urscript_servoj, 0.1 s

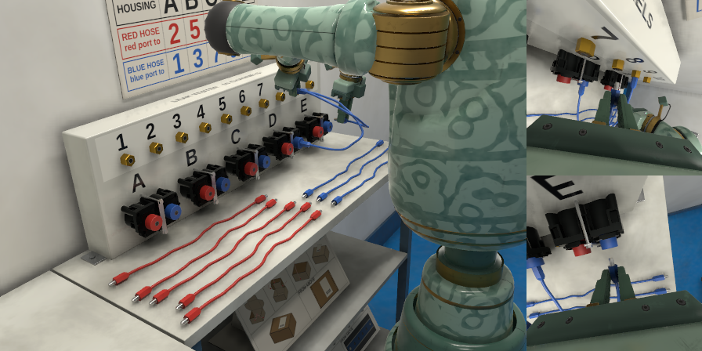R joints 97 63 -114 106 -125 70 -150, 475 -345 112, 20 0 -98, -2 -100 0, 15. L joints 99 5 -104 87 -123 41 -84, 518 -161 236, 36 -62 -70, 1 -74 67, 14. Torso joints 359. Base. Camera -215 914 554, 57 -72 -40, -80 -60 -6
servoj([1.6891, 1.0981, -1.9911, 1.8447, -2.1794, 1.2241, -2.6214]) # right
rq_move(220) # right
servoj([1.7286, 0.0863, -1.8214, 1.5171, -2.1542, 0.7142, -1.4700]) # left
rq_move(224) # left
set_torso([0.359])
set_base([0.000, 0.000, 0.0000])

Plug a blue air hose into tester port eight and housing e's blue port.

servoj([1.6569, 1.0720, -2.0230, 1.8071, -2.1837, 1.1484, -2.6010]) # right
rq_move(254) # right
servoj([1.6766, 0.0147, -1.8289, 1.3853, -2.0891, 0.6643, -1.5528]) # left
rq_move(254) # left
set_torso([0.357])
set_base([0.000, 0.000, 0.0004])
